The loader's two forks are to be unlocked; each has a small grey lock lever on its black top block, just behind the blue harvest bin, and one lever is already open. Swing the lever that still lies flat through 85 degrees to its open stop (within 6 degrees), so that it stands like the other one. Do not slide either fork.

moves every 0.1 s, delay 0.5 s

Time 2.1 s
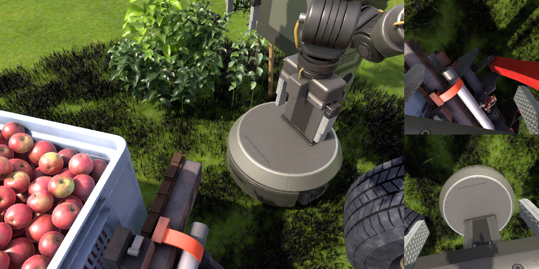C549 R528617467500600500451500587110e498538525 L549617362500600500549500413110e612546365

hold
R500502500 L500502500
R500507500e500507500 L500507500e500507500
R500514500e500514500 L500514500e500514501
R500521500e500521500 L500521500e500521500
R500525500e498523499 L500525500e500524498
R500526501e498524499 L500526500e500524498
R500525500e499523499 L500525500e500524499
R500522500e500523500 L500522500e500523500
R500523500e500523500 L500522500e500523500
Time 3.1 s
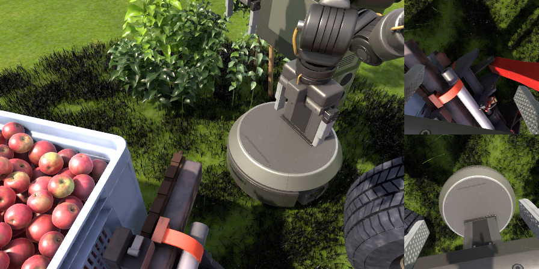C549 R528621467500600500451500587110e498541524 L549621362500600500549500413110e612549365

R500522500e500523500 L500522500e500523500
R500522500e500522500 L500522500e500522500
R500521500e500522500 L500522500e500522500
R500522500e500522500 L500521501e500522500
R500521500e500522500 L500521501e500522500
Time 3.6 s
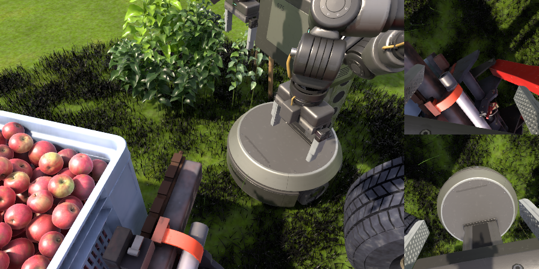C549 R528634467500600500451500587110e497553524 L549634362500600500549500413110e612561364

R500521500e500522500 L500521500e500522500
R500518500e502520502 L500519500e500520502
R500513500e503517503 L500513500e500516504
R500506501e503509502
hold
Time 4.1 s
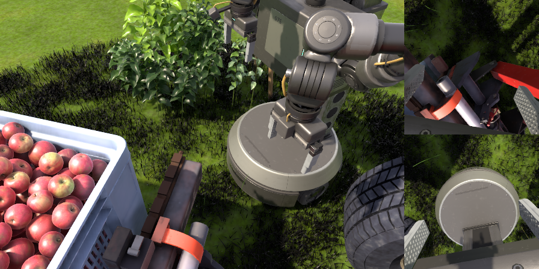C549 R528646467500600500451500587110e497566524 L549646362500600500549500413110e612575364

hold
R500501500
L500502500
hold
L496503499498504500460
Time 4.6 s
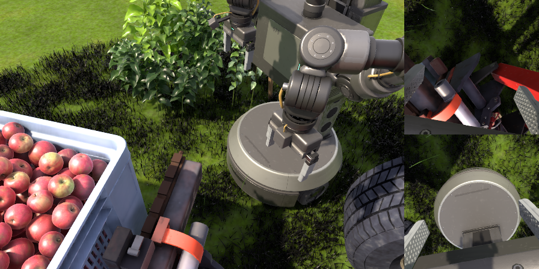C549 R528652467500600500451500587110e498573525 L549652362500600500549500413110e612581366

L489506497496510499460
L478512494492518498460
L467517490488526497460
L458520488486533495460
L454522487485536494460e448499518
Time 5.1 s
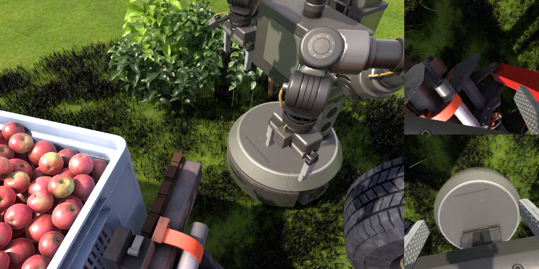C549 R528652467500600500451500587110e498573525 L549652362500600499548499412110e611581365

L450523486484537493468e446501521
L450522486484537492500e448506521
L449521485483537491500e448516516
L449521485482536489500e450520516
L449521486482535488500e451524515
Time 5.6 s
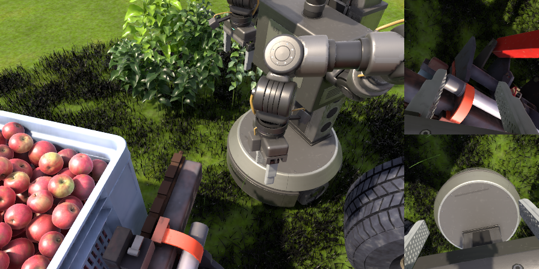C549 R528652467500600500451500587110e498573525 L532661357502598479502479402046e592580371

L450520487481534487500e453526517
L450520487480533486500e456530516
L450520486479532485500e457533518
L451519487478531483500e460539515
L452518488476530482500e463543514
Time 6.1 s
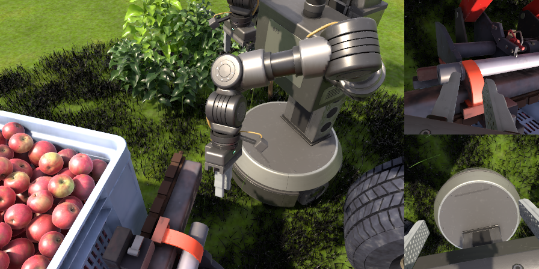C549 R528652467500600500451500587110e498573525 L507672350497588452441460430028e565588380

L454517489475528482500e467546513
L457515490475525482500e472547512
L461513492477521484500e476546511
L467511494479517487500e481540510
L475509495484511492500e488532507
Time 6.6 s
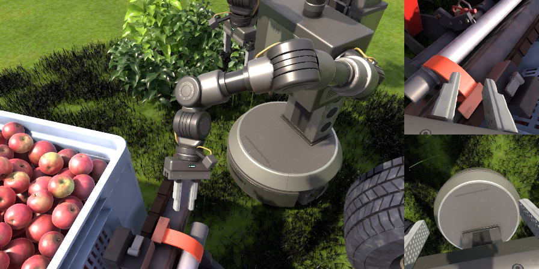C549 R528652467500600500451500587110e498573525 L484681344487571430408466482028e548601387

L482507497490507496500e492523505
L489504497495503499500e496515502
hold
hold
hold
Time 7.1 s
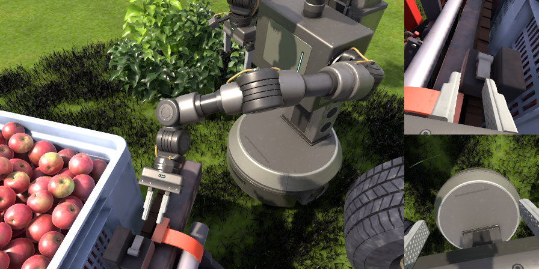C549 R528652467500600500451500587110e498573525 L464688340474546415404495526028e534624393

L497507491
L493514483e500521493
L492516479500500499500e502525492
L494512480e502521493
L496507486e502515494
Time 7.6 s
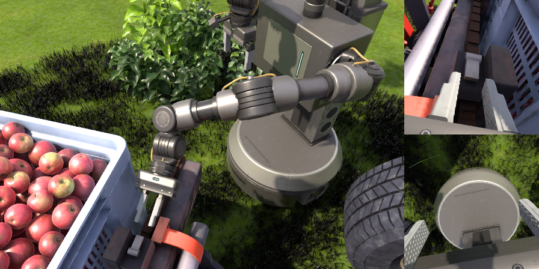C549 R528652467500600500451500587110e498573525 L461690339472541413405498530028e532630395

L497503492
L499501497
hold
L500500501
L500500500500500500488
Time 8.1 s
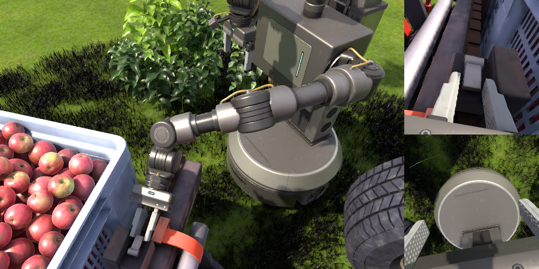C549 R528652467500600500451500587110e498573525 L457696331472541413405499530028e532640392

hold
hold
hold
L500500500
L500500500500501500493
L500500500500501500504
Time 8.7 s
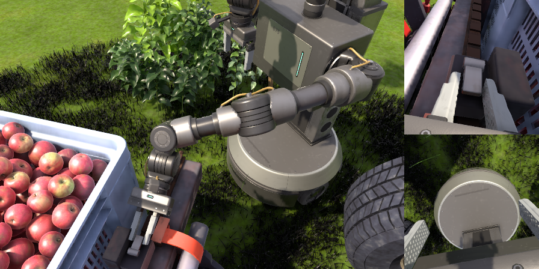C549 R528652467500600500451500587110e498573525 L457696330472541413405499530028e532641391

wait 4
L500497499e503498494
L500492498e505497490
L499487496e506495490
L498481493
L497478488
L496483485
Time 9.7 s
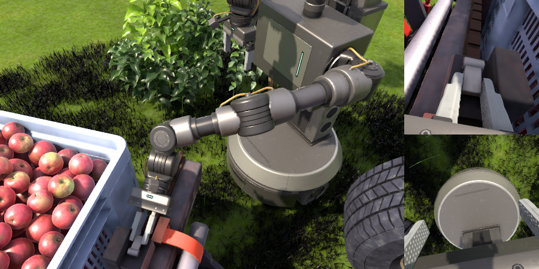C549 R528652467500600500451500587110e498573525 L457696330473541413404499530022e532642392

L495487482
L495492481
L495497482
L496501485
L497503489
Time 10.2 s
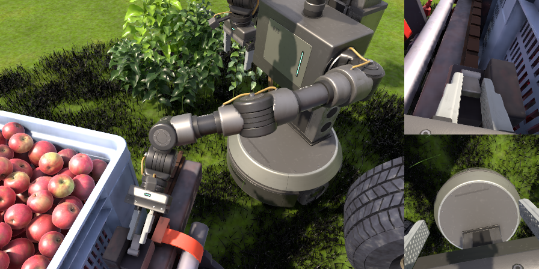C549 R528652467500600500451500587110e498573525 L456690327473542413404499529022e533640390

hold
hold
hold
L499504496
L499504495
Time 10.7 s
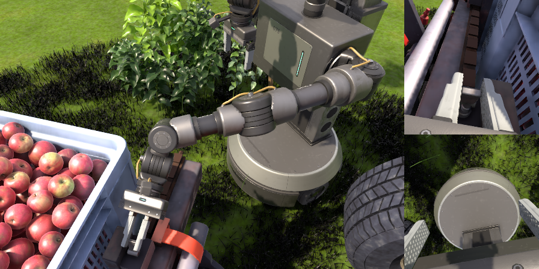C549 R528652468500600500451500587110e498573524 L455686322473541413404499530022e532641391

L499504494
L499504493
hold
hold
L499503494500500501538
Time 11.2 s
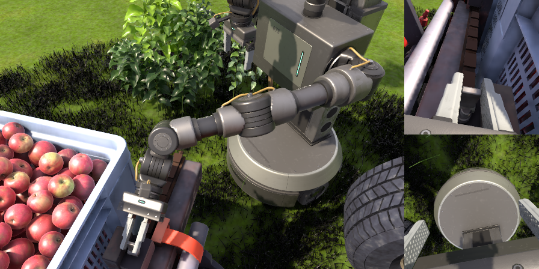C549 R528652468500600500451500587110e498573524 L454686321473541413405499530022e532642391

L499502495
L499500495
L499497497500501501500
L500486502
L502476505
L508471514
